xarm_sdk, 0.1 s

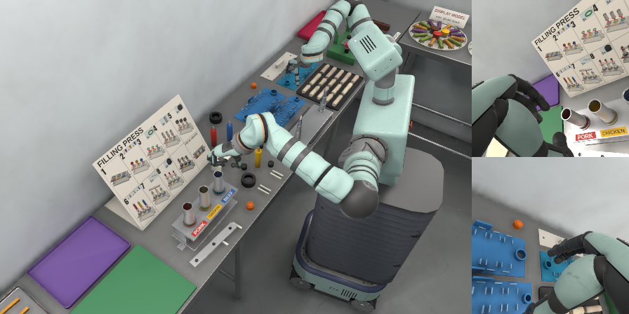R 425 -235 197, 1 0 -100, 64 -77 0, 78, tips 12 -6 105, 20 85 106, 5 85 106. L 452 435 336, 0 0 -100, -97 -26 0, 21, tips 14 -16 90, 14 -62 92, 5 -37 63. Base. Camera 159 1091 1181, 25 -62 -75, -93 -37 0
right.set_servo_cartesian([424.5, -234.9, 197.5, 179.9, -0.4, 40.0])
right.set_gripper_position(827)
right.move_thumb(12.3, -6.2, 104.5)
right.move_index(20.1, 84.9, 105.5)
right.move_middle(5.2, 84.8, 105.7)
left.set_servo_cartesian([452.3, 435.3, 335.5, -179.9, 0.2, -74.9])
left.set_gripper_position(220)
left.move_thumb(13.9, -16.1, 90.3)
left.move_index(13.8, -62.3, 91.8)
left.move_middle(4.8, -36.8, 62.6)
base.move(0.0, 0.0, 0.0)

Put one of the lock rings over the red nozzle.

right.set_servo_cartesian([424.0, -233.4, 198.2, 179.8, -0.3, 40.0])
right.move_thumb(12.4, -6.1, 104.6)
right.move_index(20.1, 84.8, 105.5)
right.move_middle(5.1, 85.0, 105.7)
left.set_servo_cartesian([451.7, 437.1, 335.2, -179.9, 0.0, -74.9])
left.set_gripper_position(217)
left.move_thumb(13.8, -16.3, 91.1)
left.move_middle(4.9, -36.8, 62.7)
base.move(-2.6, -10.1, 0.0)
